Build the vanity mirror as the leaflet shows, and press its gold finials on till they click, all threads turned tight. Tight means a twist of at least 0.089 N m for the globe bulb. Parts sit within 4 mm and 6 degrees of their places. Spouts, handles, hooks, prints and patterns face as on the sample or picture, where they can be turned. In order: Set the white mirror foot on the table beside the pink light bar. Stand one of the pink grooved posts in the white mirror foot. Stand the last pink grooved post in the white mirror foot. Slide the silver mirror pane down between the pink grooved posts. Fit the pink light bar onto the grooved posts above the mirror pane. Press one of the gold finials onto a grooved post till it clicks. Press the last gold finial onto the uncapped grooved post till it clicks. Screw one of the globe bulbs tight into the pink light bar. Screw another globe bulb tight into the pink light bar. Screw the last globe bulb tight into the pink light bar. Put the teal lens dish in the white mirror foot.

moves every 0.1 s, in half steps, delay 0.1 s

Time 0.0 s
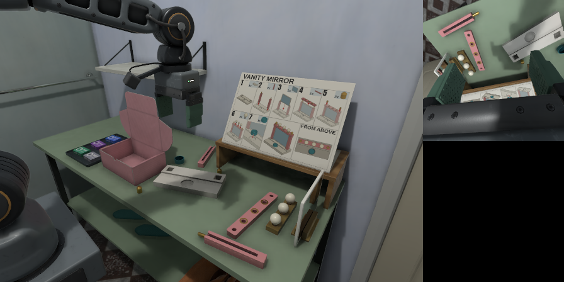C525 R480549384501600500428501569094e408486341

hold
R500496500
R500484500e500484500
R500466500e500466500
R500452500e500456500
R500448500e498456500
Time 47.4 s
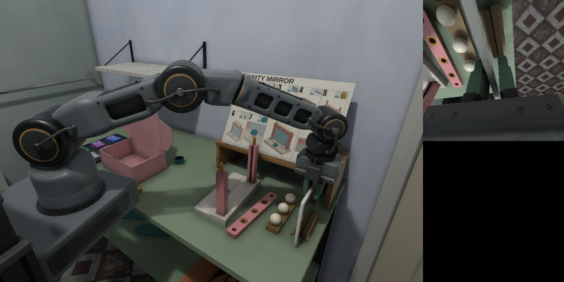C525 R566601380501600500579499439008e484527377

hold
R500496500
R500486500
R500470500
R497448501
R493432503
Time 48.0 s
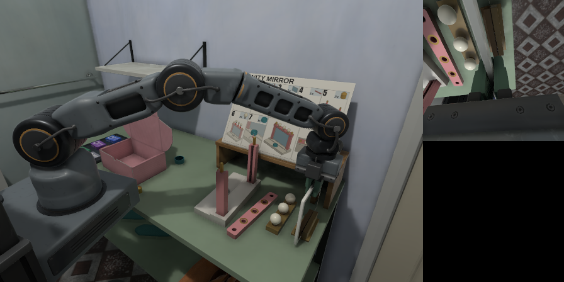C525 R565598380501600500579499439007e483525377

R483430510
R470436519
R451438530
R434434540500498500500
R424430548
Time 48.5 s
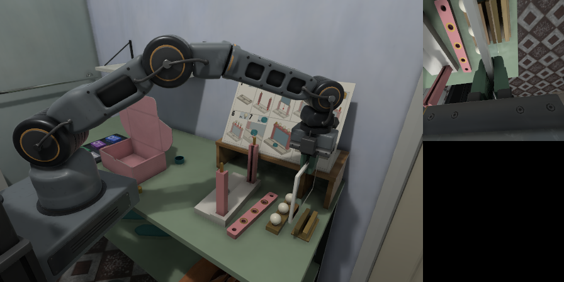C525 R559583383501600500580499439007e476512378

R420426550500498500500
R420426550502498501500
R418424550502496501500
R419426552
R420428550499498502500
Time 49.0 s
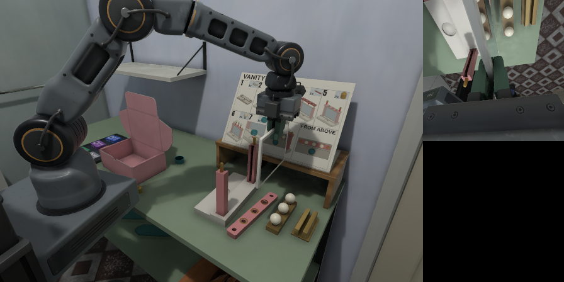C525 R537562398501600501581499442007e453489383

R432438543499498502500
R445448535
R458462527
R468478519500498500500
R482500512
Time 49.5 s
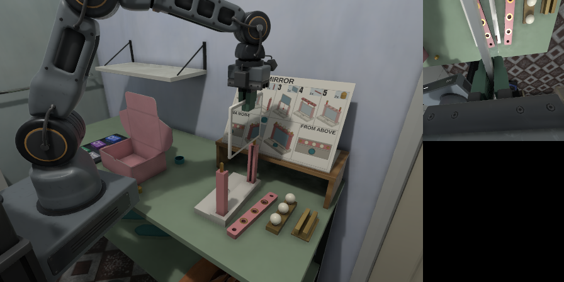C525 R521549407501600500582499442007e441482383

R493512507
R496512502
hold
hold
hold
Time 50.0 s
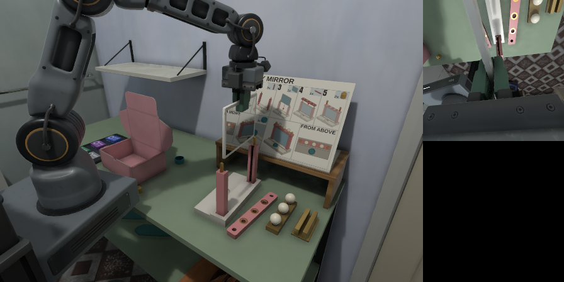C525 R520551409501600500582499443007e440482384

hold
R500502500
R500506500
R500510500
R498510499
R498510499
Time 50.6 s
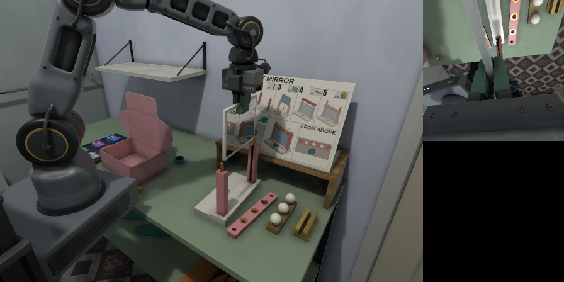C525 R520553409501600500582499443007e441482384

R500508500
R500508500
R500508500
R500508500
R500510500
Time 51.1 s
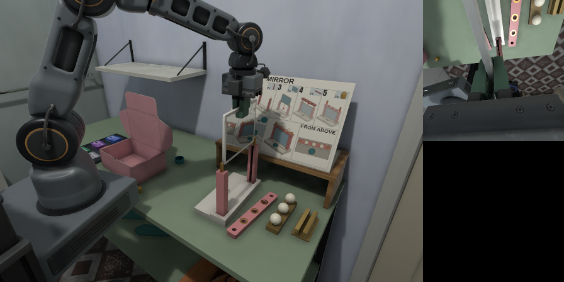C525 R520556409501600500582499443007e441482384

R498510499
R498510499
R500508500
R500508500
R500508500
